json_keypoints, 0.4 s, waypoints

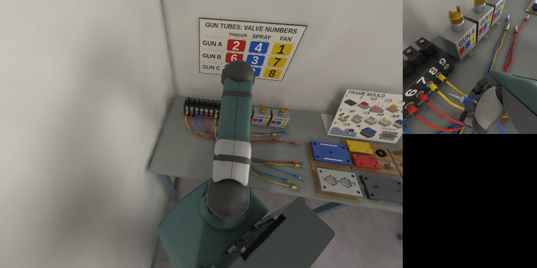R 472 -356 79, 68 18 -71, -42 -70 -57, 1, tips 17 34 106, 18 57 108, 7 45 63. Base. Head -37 55. Camera -2 130 953, 46 -34 -82, -60 -80 0
{"arm": {"points": [390.5, -377.0, 164.6, 476.5, -348.4, 85.3, 467.5, -363.4, 73.0], "thumb": [17.2, 34.2, 106.2], "index": [18.5, 56.6, 108.1], "middle": [6.7, 44.6, 63.0]}, "base": [0.0, 0.0, 0.000], "head": [-0.638, 0.961]}

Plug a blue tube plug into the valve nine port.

{"arm": {"points": [396.0, -434.0, 134.7, 486.6, -417.3, 57.1, 475.0, -428.6, 43.9], "thumb": [18.8, 48.2, 98.9], "index": [21.4, 42.8, 99.8], "middle": [6.7, 44.6, 62.9]}, "base": [-0.1, 0.0, 0.000], "head": [-0.631, 0.956]}
